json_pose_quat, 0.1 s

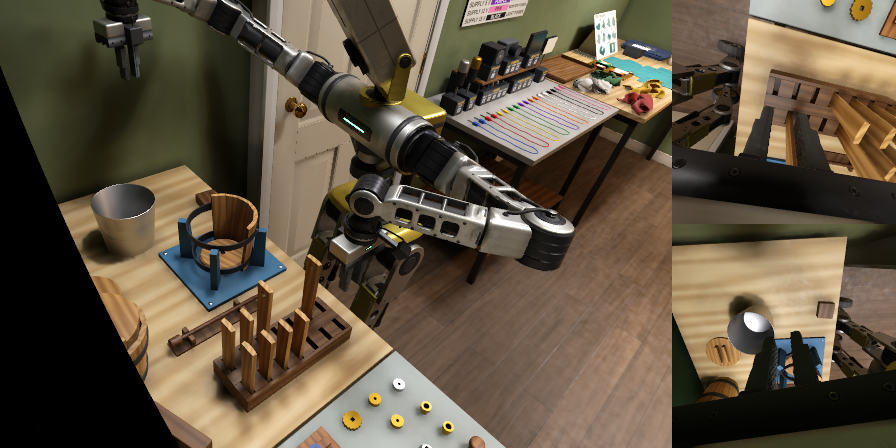R 482 -381 392, 0 0 -100, -96 -28 0, 16. L 312 271 200, 0 0 -100, 99 10 0, 25. Base. Camera 815 708 864, -55 -56 -62, -78 61 14
{"right": {"position": [0.482, -0.381, 0.392], "rotation": [0.001, -0.800, 0.600, 0.000], "gripper": 0.016}, "left": {"position": [0.312, 0.271, 0.200], "rotation": [0.003, -0.670, -0.742, 0.000], "gripper": 0.025}, "base": [0.000, 0.000, 0.000]}

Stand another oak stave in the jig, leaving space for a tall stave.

{"left": {"rotation": [0.003, -0.669, -0.743, 0.000]}, "base": [0.002, 0.000, 0.000]}
